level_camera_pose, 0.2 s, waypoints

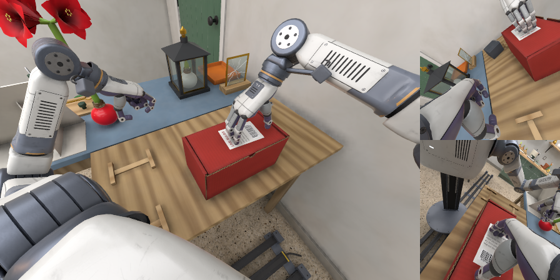R 117 321 325, 16 99 -3, -90 14 -40, 87, tips 15 -6 124, 21 99 125, 4 94 125, -12 100 122, -27 98 106. L -222 328 402, 0 100 1, -78 1 -62, 25, tips 16 -19 107, 17 -75 107, 6 -43 74, -10 -40 66, -21 -39 59. Base. Head 32 47. Camera 1286, 0 74 68, 100 0 0
R529580331516599497410514460087t500500500i500500500m500500500r500500500l500500500 L444582351500600501422501438025t500500500i500500500m500500500r500500500l500500500 B500500500 E500500

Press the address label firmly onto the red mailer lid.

R528581331517598497410514460093m500511500l500502500 Ll501501500 E499500
